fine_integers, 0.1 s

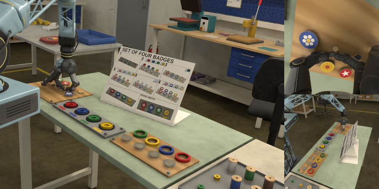R 787 327 4, -1 4 -100, -6 100 4, 14, tips 0 -19 158, 30 121 160, 0 17 160, -30 125 157. Camera -482 -787 615, 83 43 -34, 49 -87 9
78660,32656,409,879,-31336,-660,1351,0,-1948,15765,3034,12146,15991,0,1733,15984,-3034,12518,15655

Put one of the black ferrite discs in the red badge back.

78573,32699,786,882,-31333,-675,860,0,-1906,15769,3034,12530,15630,0,1382,15986,-3034,12525,15680
